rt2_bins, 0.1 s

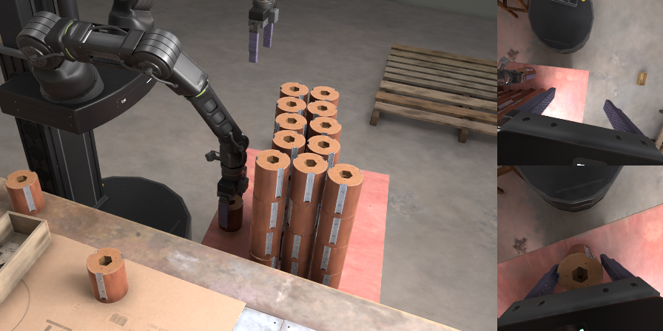R 508 -63 53, 0 0 -100, 0 100 0, 91. L 449 279 423, 0 0 -100, 0 100 0, 110. Camera 938 -1107 1101, -27 74 -61, 93 37 4

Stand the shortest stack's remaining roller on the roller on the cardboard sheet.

0 128 128 127 129 128 128 126 128 128 128 128 128 128 0
